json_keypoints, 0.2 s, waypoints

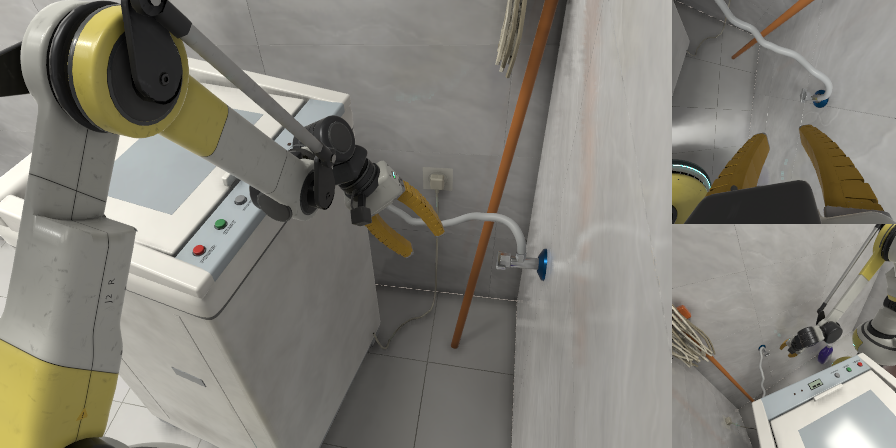R 610 207 779, 44 -33 -84, 78 -31 54, 47. Camera 233 -322 1494, 27 65 -71, 85 -50 -14
{"arm": {"points": [556.8, 246.9, 878.9, 583.2, 217.6, 760.8, 635.8, 196.8, 796.7]}}

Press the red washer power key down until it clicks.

{"arm": {"points": [524.1, 255.6, 920.3, 555.7, 227.8, 807.2, 578.1, 217.9, 819.1]}}
